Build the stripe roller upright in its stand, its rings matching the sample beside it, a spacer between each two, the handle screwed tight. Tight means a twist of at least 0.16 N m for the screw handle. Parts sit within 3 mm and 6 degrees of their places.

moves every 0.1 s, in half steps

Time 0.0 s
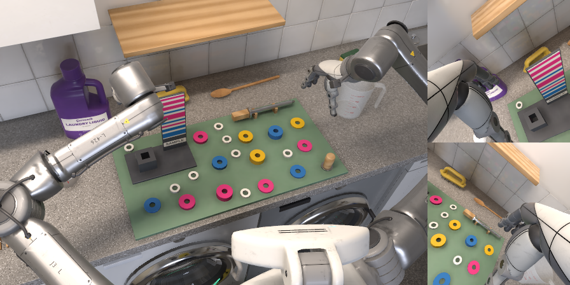C552 R577691444500600500458500591103t509490633i525612635m507613635r489613631e659682394 L453695428500600500542500409104t509510633i525388635m506387635r489387631e408673340

R498498496 L498498496
R498494496 L498494496
R500482496e496488504 L498484496e502486504
R500466498e498470504 L500468498e502470504
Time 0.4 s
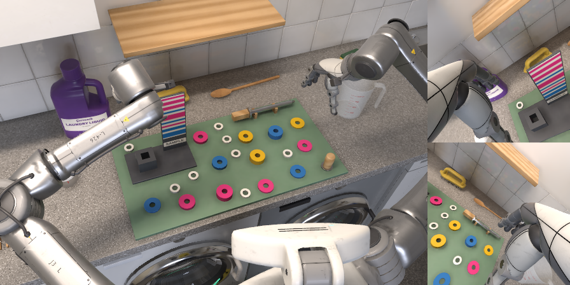C552 R577690444500600500458500591103t509490633i525612635m507613635r489613631e658681394 L453694428500600500542500409104t509510633i525388635m506387635r489387631e408672340

R500452496e498456504 L500454496e502458504
R498444496e493454508 L498444496e502452502
R498440496e491454509 L498440496e504450502
R498448498e493458508 L498448496e504456504
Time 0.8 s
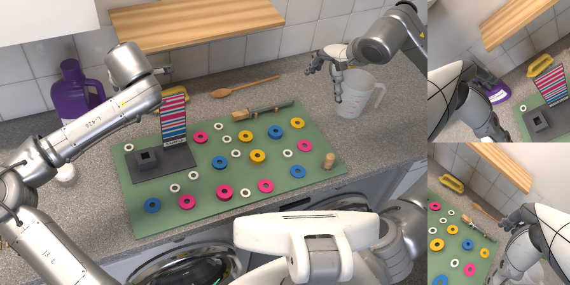C552 R577678444500600500458500591103t509490633i525612635m507613635r489613631e658671395 L453681428500600500542500409104t509510633i525388635m506387635r489387631e408661340

R500456498e498460504 L500456498e502460504
R500456496e498460504 L500456498e502458502
R500454496e496460504 L500454496e502458502
R498458496e496464506 L498458494e502464502
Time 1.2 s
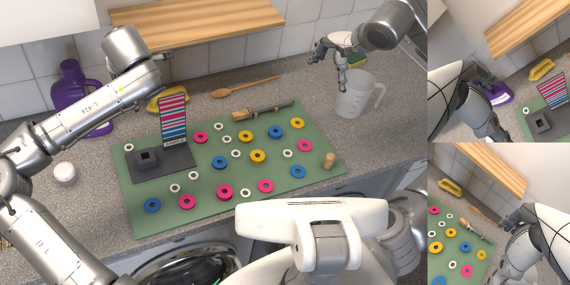C552 R577669444500600500458500591103t509490633i525612635m507613635r489613631e658662395 L453672428500600500542500409104t509510633i525388635m506387635r489387631e408652340

R498462496e498466504 L498464496e500468502
R498468496e500468502 L498468498e500468502
R498478496e502474500 L498478498e500474502
L498490496
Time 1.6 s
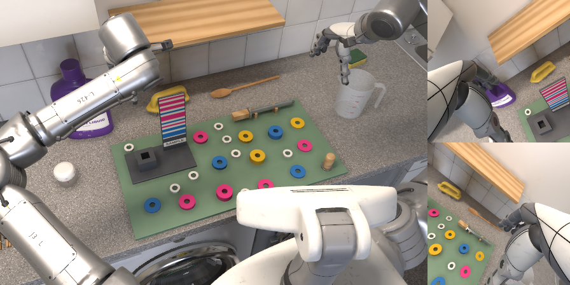C552 R577663444500600500458500591103t509490633i525612635m507613635r489613631e659654394 L453667428500600500542500409104t509510633i525388635m506387635r489387631e408645340

hold
hold
hold
hold
R500496496 E506498
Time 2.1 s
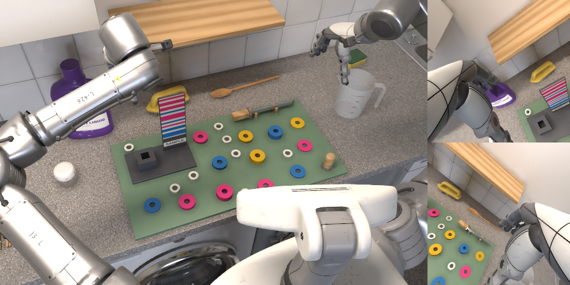C552 R577663444500600500458500591103t509490633i525612635m507613635r489613631e659654394 L453667428500600500542500409104t509510633i525388635m506387635r489387631e408644340

E526490
E554479
E576471
E577471
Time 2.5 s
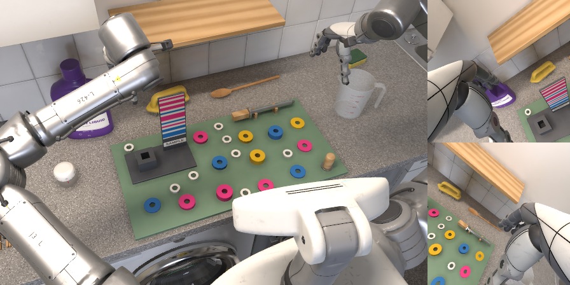C552 R577663444500600500458500591103t509490633i525612635m507613635r489613631e659654394 L453667428500600500542500409104t509510633i525388635m506387635r489387631e408644339

E555479
hold
hold
hold
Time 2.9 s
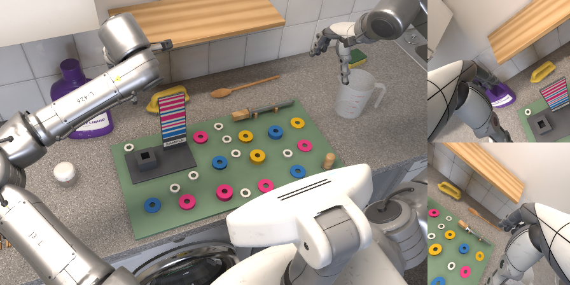C552 R577663444500600500458500591103t509490633i525612635m507613635r489613631e659654394 L453667428500600500542500409104t509510633i525388635m506387635r489387631e408644339

hold
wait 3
R498498495
R493500490496502503500
R487504485491504509500e499500502
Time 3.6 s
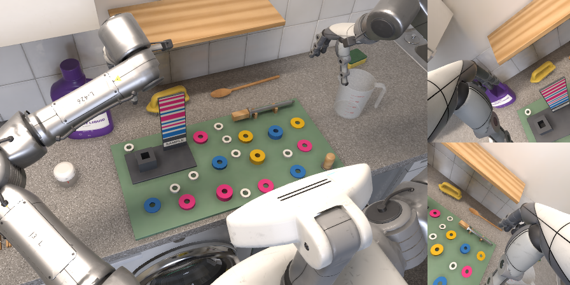C552 R576664443498600498459501591103t509490633i525612635m507613635r489613631e659654394 L453667428500600500542500409104t509510633i525388635m506387635r489387631e408644340

R482506478487508514500e500498500
R477508469481512517500e500498500
R471510462474514523500e500502500
R467510458466518526500e501498498
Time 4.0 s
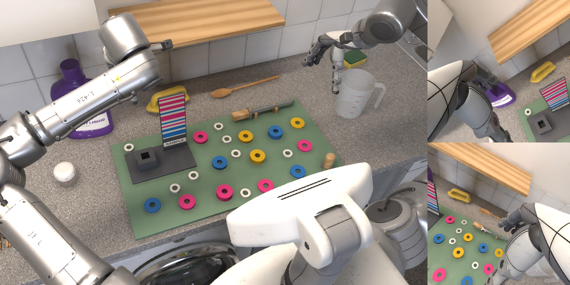C552 R570666437483597483467511594103t509490633i525612635m507613635r489613631e659653393 L453667428500600500542500409104t509510633i525388635m506387635r489387631e408644339

R462508454460524530500e502496496
R460506448452530533500e503494495
R459500446444534534500e506494492
R459494446437540535500e507494490
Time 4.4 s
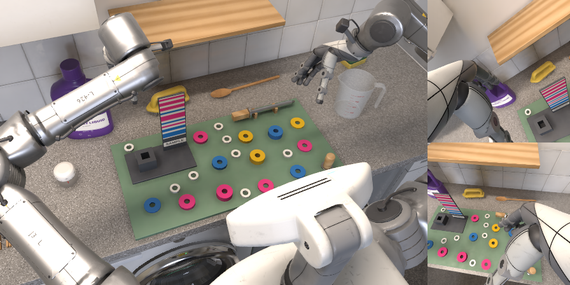C552 R561666425455579457482539590103t509490633i525612635m507613635r489613631e661651391 L453667428500600500542500409104t509510633i525388635m506387635r489387631e408644339

R458488449429548533500e506496492
R461484455419554531500e507494490
R463476465409560528500e507494490
R466470478401564527500e508494488
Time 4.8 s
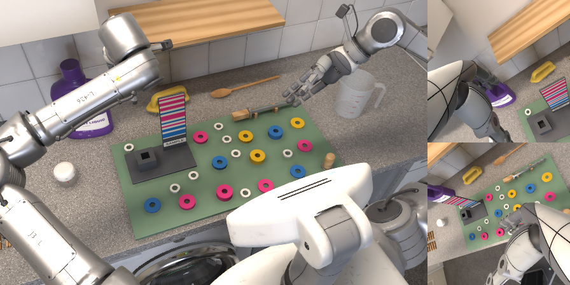C552 R551661417422535448500583555103t509490633i525612635m507613635r489613631e663649388 L453667428500600500542500409104t509510633i525388635m506387635r489387631e408644339

R471466491394568523500e509492486
R476464509387572520500e509492486
R480460528381576519500e508496488
R482456547375576521500e507496490
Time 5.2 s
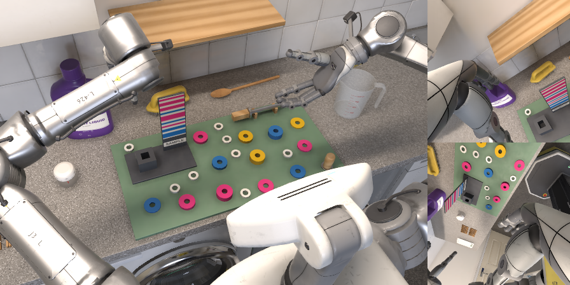C552 R545651423401491489494597475103t509490633i525612635m507613635r489613631e665647384 L453667428500600500542500409104t509510633i525388635m506387635r489387631e408644340

R487454569370578527500e504496491
R492450593366582532500e505500494
R498452612365584538500e504502497
R506458618370582543500
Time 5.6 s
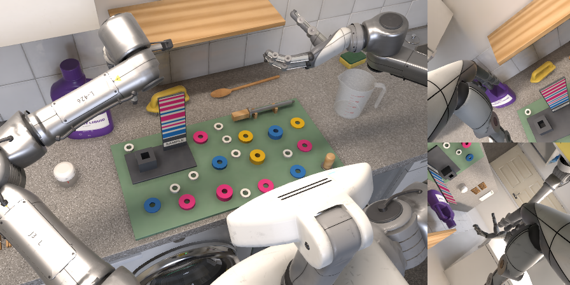C552 R545641447419492558443532424103t509490633i525612635m506613635r489613631e666646382 L453667428500600500542500409104t509510633i525388635m506387635r489387631e408644339

R517478614378578542500
R523498601386572539500
R530518587392568538500
R532536568397564536500
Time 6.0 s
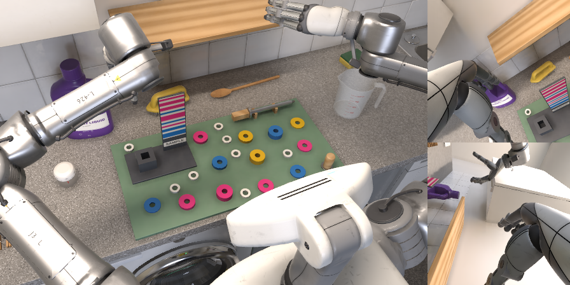C552 R551644467449530581415466459103t509490633i525612635m506613635r489613631e665646383 L453667428500600500542500409104t509510633i525388635m506387635r489387631e408644340

R533554551401560531500
R533570533405558528500
R531578514409556524500e492514516
R529582498414552519500
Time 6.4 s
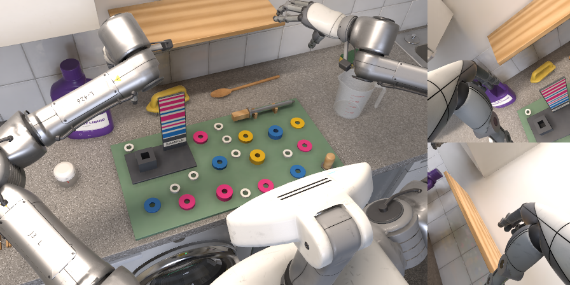C552 R559662474470578555426444538103t509490633i525612635m506613635r489613631e664647385 L453667428500600500542500409104t509510633i525388635m506387635r489387631e408644339

R527580484421548514500
R524574472430546509500
R522566466438542504500
R520560463445536500500
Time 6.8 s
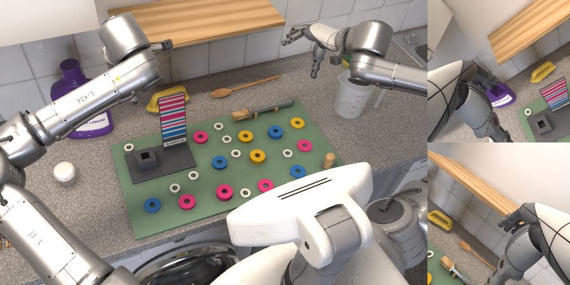C552 R565679468475595520449470581103t509490633i525612635m506613635r489613631e664647386 L453667428500600500542500409104t509510633i525388635m506387635r489387631e408644339

R518550462452532499500
R515540463461526497500
R512532466469522496500
R508524473478516496500
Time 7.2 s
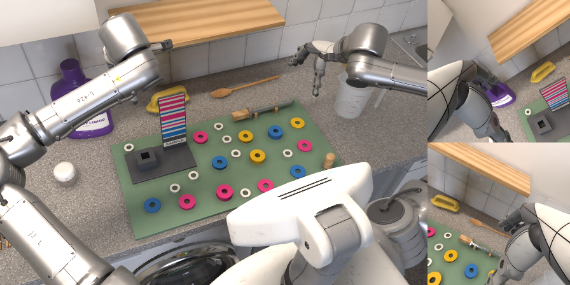C552 R568688460478597497465495594103t509490633i525612635m506613635r489613631e663647387 L453667428500600500542500409104t509510633i525388635m506387635r489387631e408644339

R507514481484510497500
R503506488
R501500494498502499500
hold
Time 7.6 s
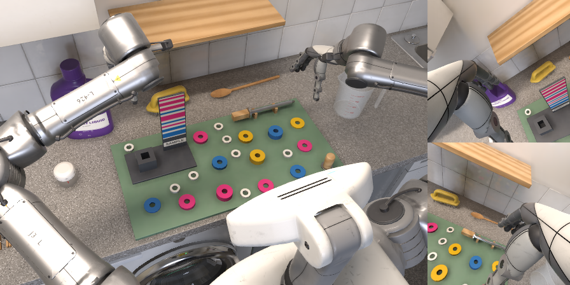C552 R569690458478597493469500595103t509490633i525612635m506613635r489613631e663647387 L453667428500600500542500409104t509510633i525388635m506387635r489387631e408644339

R499496497
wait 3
R498496495
hold
R498496495
hold
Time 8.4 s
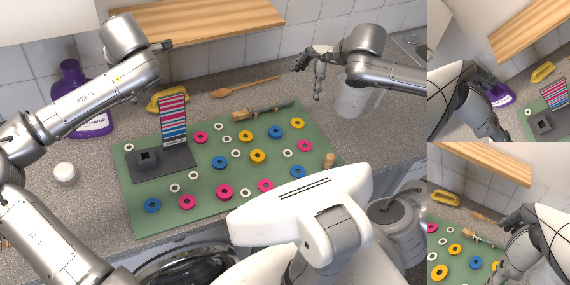C552 R569689458478597493469500595103t509490633i525612635m506613635r489613631e663647387 L453667428500600500542500409104t509510633i525388635m506387635r489387631e408644339

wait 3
Rr499489501
Rr499455493
Ri501500500r500437468
Rr501447444
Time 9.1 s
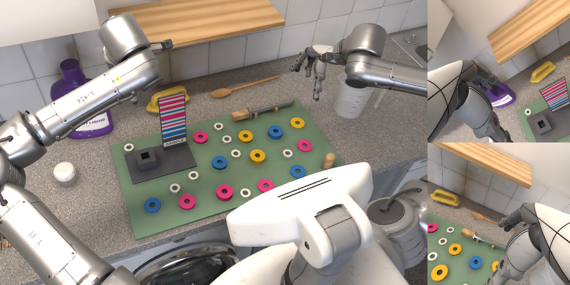C552 R569689458478597493469500595103t509490633i525612635m506613635r487566622e663647387 L453667428500600500542500409104t509510633i525388635m506387635r489387631e408644339

Rr502477451
Rr501496474
Rr500500492
Rt500502501i500499500r500500497
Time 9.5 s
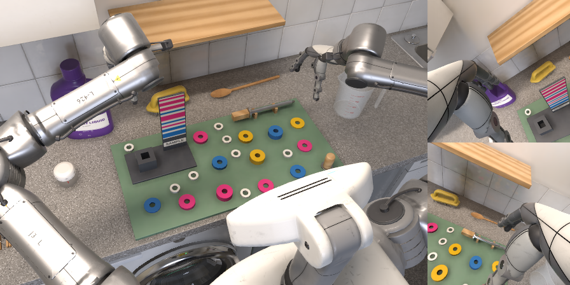C552 R569689458478597493469500595103t509490633i526612635m506613635r489543573e663647387 L453667428500600500542500409104t509510633i525388635m506387635r489387631e408644339

R495510506t501506501i500496501m500496500 L488512488505502498500
R488532521500500496500t501509501i500493501m500493500 L471532477512502497500
R479554539502500492500t502510500i500490500m500490500 L450556465520504496500
R471572553504500491500i500490500m500489500 L434572458523506493500
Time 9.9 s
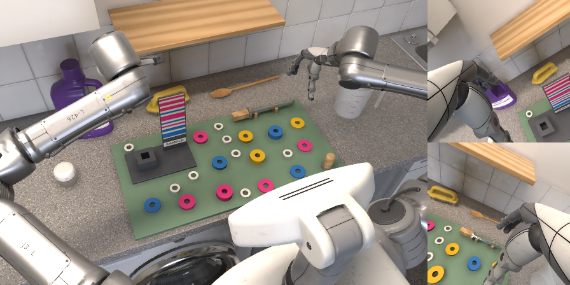C552 R567696463481598493469501595090t510499635i526604636m506606635r489543571e660651393 L448673425501600508540507409104t509510633i525388635m506387635r489387631e401651331

R470582559504500491500i500491499m500489500 L428582451526506492500
R470584559504500491500t500502499i500491500m500489500 L429582449528506493500
R474584561504500491500t501505500i500490500m500490500 L432582448528508493500
R474584561504500491500t501509500i500489500m500490500 L433582451528508493500
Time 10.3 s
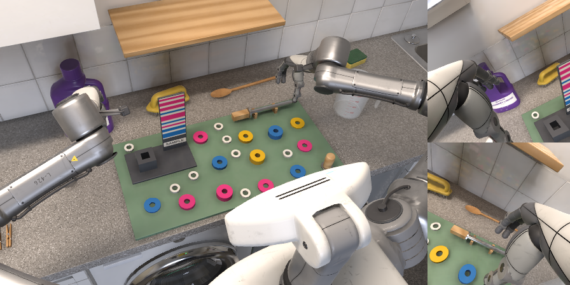C552 R561714477487599495468501595071t511504634i526591636m506592635r489543571e650664404 L433691416507596527536523410104t509510633i525388635m506387635r489387631e389667306

R473584562506500492500t502510500i500489500m500489500 L439574456523506493500
R471584562507502490500t502511500i500489500m500489500 L451558464519504493500
R475590557506502492500t502511500i500495500m500495500 L469538477513502495500
R480594548503500493500t502510500i500495500m500495500 L487516490
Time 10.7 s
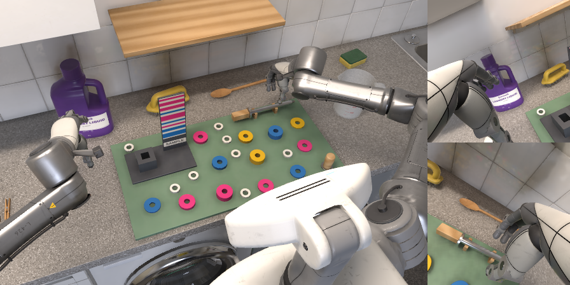C552 R556729488493600497469501595047t513516634i526579636m506580635r489543571e638677412 L423702409512591539534533412104t509510633i525388635m506387635r489387631e386676287

R487588533504500495500t500499500i500498500m500499500
R495572515t500508499i499492499m500493499r500500499 L503498499
R501544503t500501500i500499500m500498500r501500500
R504516497t501504500
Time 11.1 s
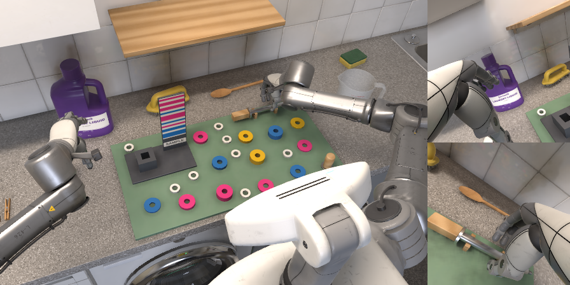C552 R554747495496600498468501595033t514524634i525573635m506574635r489543571e633687414 L423704409512591540534534413104t509510633i525388635m506387635r489387631e386677286

Rt500507499i500499499m500498499
R499498497t501517496i499492498m500492497r499500497
Rt500499500i500501500m500501500r499500500
Rt499495501
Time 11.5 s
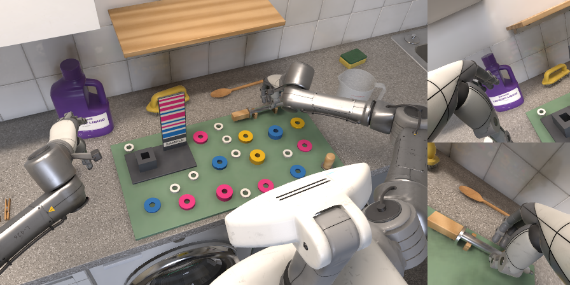C552 R554748495496600499468500595019t516534632i525570634m506570633r489543569e633687414 L423703409512591540535534413104t509510633i525388635m506387635r489387631e386677286

Rr500500502
R503498499 L502496496
hold
R503498499
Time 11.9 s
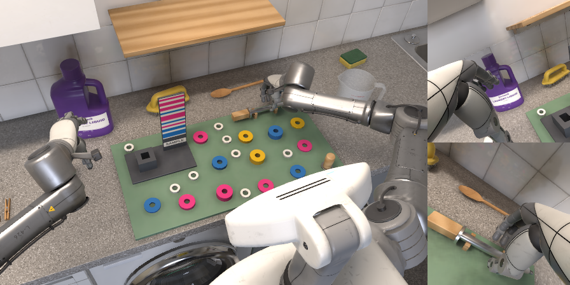C552 R554748495496600499469500595032t515526634i525575635m506575635r489543571e633687414 L423703409512591540535534413104t509510633i525388635m506387635r489387631e386677286

hold
hold
R500508504501494498500t500501500i500499500m500499500
R498516510501490498500t500500501i500501500m501500500
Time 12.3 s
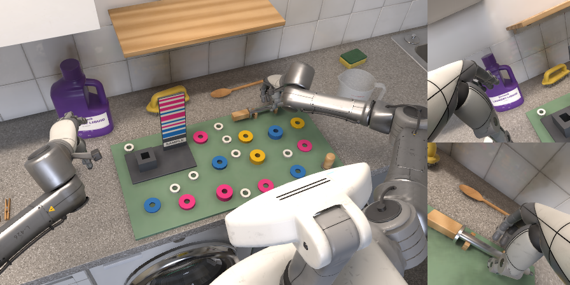C552 R554749496497600499466500594032t515527634i525575635m506575635r489543571e632687414 L423703409512591540534534413104t509510633i525388635m506387635r489387631e386677286

R498524508501492498500t500505500i500498500m500498500r500500499
R499526502t500500501i500499500m500499500r501500500
R501518498t500503500i500496500m500496500r500500501
R502508496t501504500i500496500m500496500r500500501
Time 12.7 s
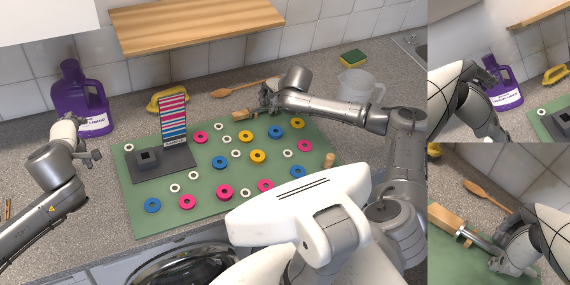C552 R554754497498600499464500593027t515529634i525572635m507572635r489543572e630690414 L423703409512591540534534413104t509510633i525388635m506387635r489387631e386677286

Rt501505500i500496500m500496500
Rt501505500i500496500m500496500 L501498498
Rt501504500i500496500m500496500
Rt501504500i500496500m500496500
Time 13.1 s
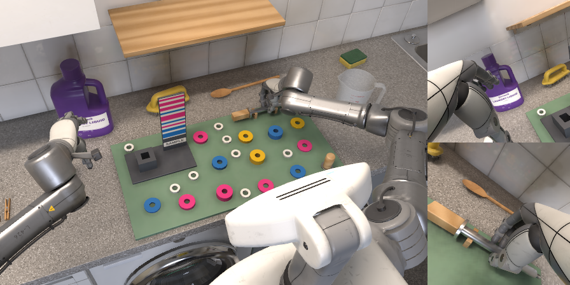C552 R554754497498600499464500593016t516535634i525567635m507567635r489543572e631690414 L423703409512591540534534413104t509510633i525388635m506387635r489387631e386677286

Rt501504500i500496500m500496500
Rt500499500i500496500m500496500
Rt500501500i500499500m501500500
Rt501509498i499497499m500498499r500500499
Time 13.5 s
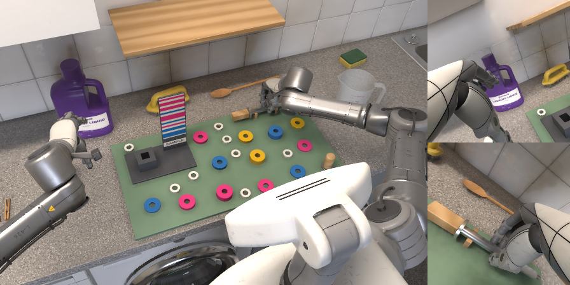C552 R554754497498600499464500593014t516534635i526565636m507565635r489543572e631690414 L423703409512591540534534413104t509510633i525388635m506387635r489387631e386677286

Rt502518495i499495498m499495498r500500497
Rt502521492i499492497m499491496
R499496497t502519493i499491497r500500497
R497492496504500491500t502519493i498490497m500489496r500500497
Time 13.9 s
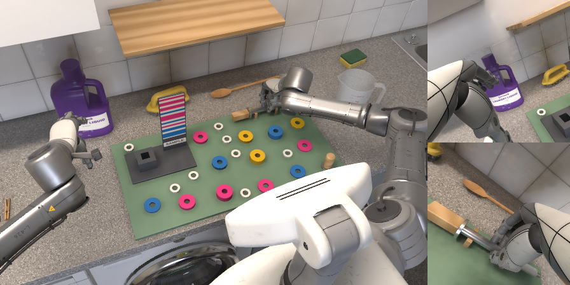C552 R554754497498600499464500593010t517538634i526565635m507565635r489543569e631690414 L423703409512591540534534413104t509510633i525388635m506387635r489387631e386677286

R492486494508500482500t502519494r500500497e478490514
R486478491511500472500t502519493r500500497
R484470492513500467500t502519493m499490495r500501497
R480462491515500463500t502520493r500501497
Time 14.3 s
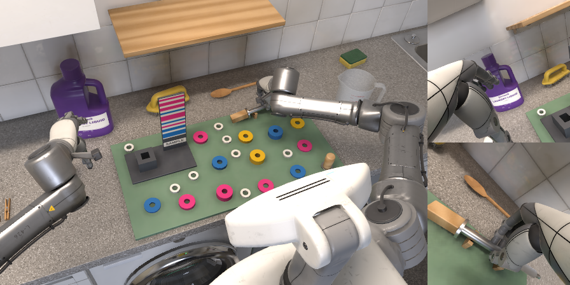C552 R552750496519598508464500593010t516538634i525564635m507564635r489544564e626688417 L423703409512591540535534413104t509510633i525388635m506387635r489387631e386677286

R476456489515500463500t502520493r500501497
R473456487515500463500t501520493r500501497
R471458486515498463500t501520493
R468460487515496463500t501520493r500501499
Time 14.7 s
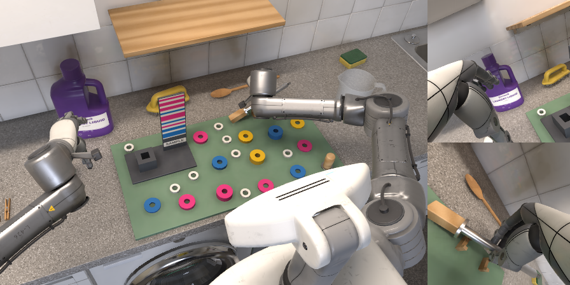C552 R547741494544588518463499593010t516538634i525564635m507564635r489545561e616685421 L423703409512591540535534413104t509510633i525388635m506387635r489387631e386677286

R466464488515494463500t501520493r500502499
R463468489517490464500t501520493
R461470488517486464500t501520493e439488513
R462474487516484466500t501520493e447486510
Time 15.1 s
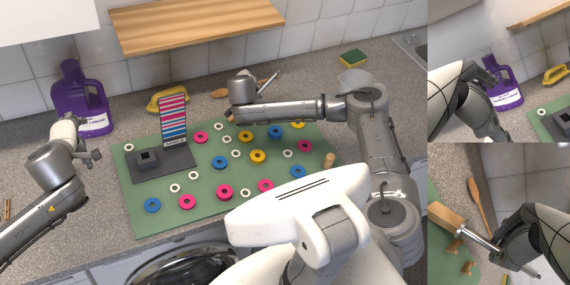C552 R541735493561573531456499590010t516538634i525564635m507564635r489547560e604683424 L423703409512591540535534413104t509510633i525388635m506387635r489387631e386677286

R464476487516482470500t501520493 Le499494502
R464480487517480473500t501520493
R466482484519478474500t501520493
R466486482519476474500t501520493
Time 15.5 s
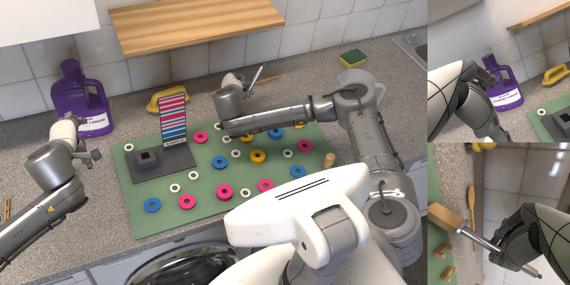C552 R533730492569553548444499583010t516538634i525565635m507564635r489547560e597681426 L423703409512591541534534413104t509510633i525388635m506387635r489387631e386676286

R471488482518474475500t501520493
R473490478519474478500t501520493m499491496
R475490477520474481500t501519493
R479490475519472483500t500519493
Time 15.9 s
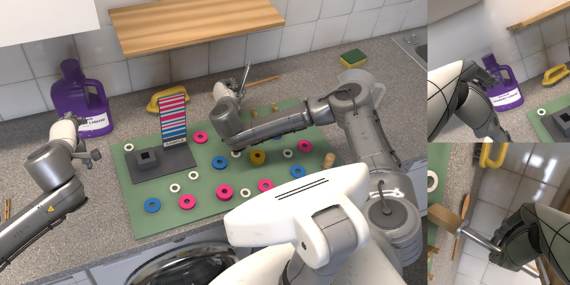C552 R526727488564531570427499568010t516538634i525565636m507564635r489547560e594681426 L422703409512591540535534413104t509510633i525388635m506387635r489387631e386676286

R481490474519470483500t500519493e502494501
R487480472520470485500t500519493e508486502
R490470469524472487500t500519493e515484501
R491464467524472487500t500519493e515482501
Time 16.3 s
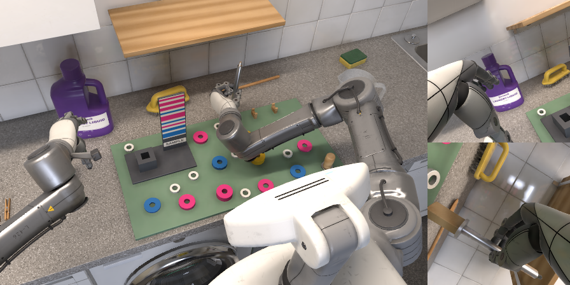C552 R522722482550512586414498550010t516538634i525565636m507564635r489547560e597678426 L422703409512591540534534413104t509510633i525388635m506387635r489387631e386676286

R485464462521470488500t500519493e515480501
R465476444516470490500t500519493e497492501
R446490426513472491500t500519493e472500502
R433498416510472493500t500519493e459506503
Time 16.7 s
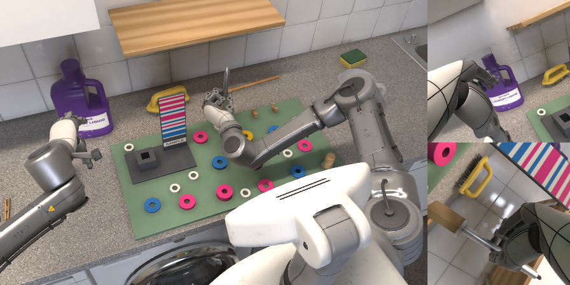C552 R512718470530498595405500530010t516538634i525565636m507564635r489547560e597675426 L423703409512591540534534413104t509510633i525388635m506387635r489387631e386676286

R430498414508474493500t500519493i499490496e457510502
R430496414508474493500t500519493e449510500
R430496414507472494500t499519493e447506500
R430492414507472494500t499519493e445500499
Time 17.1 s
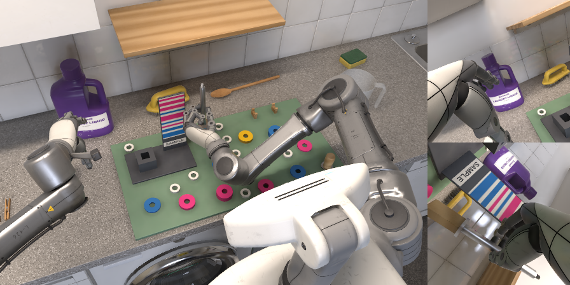C552 R495717452510492599401504511010t516538634i526564635m507564635r489547560e587677426 L422703409512591540535534413104t509510633i525388635m506387635r489387631e386676286

R427488415508472493500t499519493e442498497
R425484420508472493500t499519493e438492495
R422482426508472493500t499519493e439490493
R418478430507472494500t499519493e440488492
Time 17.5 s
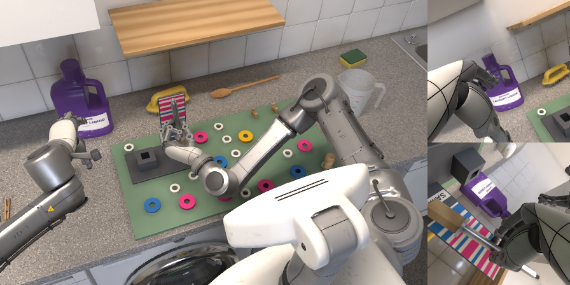C552 R477714436490486598401510491010t516538634i526564635m507564635r489547560e575676426 L422703409512591540535534413104t509510633i525388635m506387635r489387631e386676286

R418480435507472494500t499519493e441486490
R413486446507472494500t499519493e442486488
R410492460508474493500t499519493e442486486
R422500479505478494500t499519493e453488487
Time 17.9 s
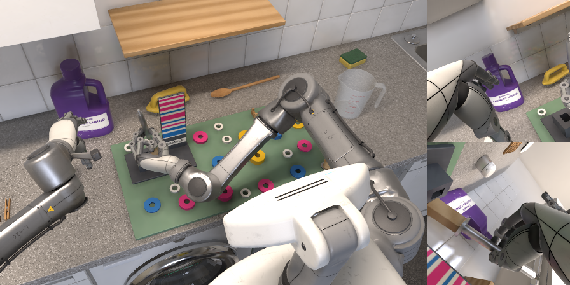C552 R457712425471482594405515473010t516538634i526564635m507564635r489547560e562673423 L422703409512591540535534413104t509510633i525388635m506387635r489387631e386676286

R440504492504482495500t499519493e463490489
R468502498t499519493
Rt499519493
R504494502498498499500t499519493
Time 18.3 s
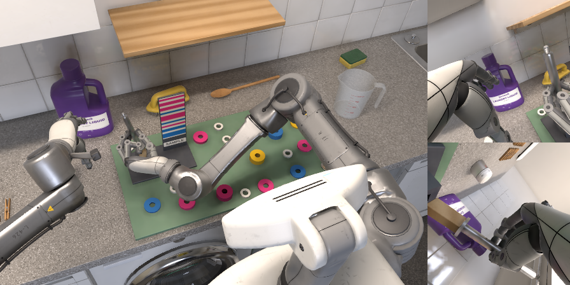C552 R450713425465481592407517468010t516538634i526565635m507564635r489547560e556672422 L422703409513591540535534413104t509510633i525388635m506387635r489387631e386676286

Rt499519493
R504496500t498519493
Rt498519493
Rt498519493
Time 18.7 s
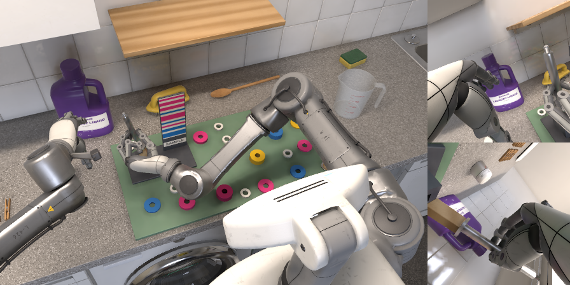C552 R450713425464482592407517467010t516538634i526565635m507564635r489547560e557672422 L422703409512591540535534413104t509510633i525388635m506387635r489387631e386676286

Rt498519493
R505496498t498519493
Rt498519493
R504496500502500501500t498519493
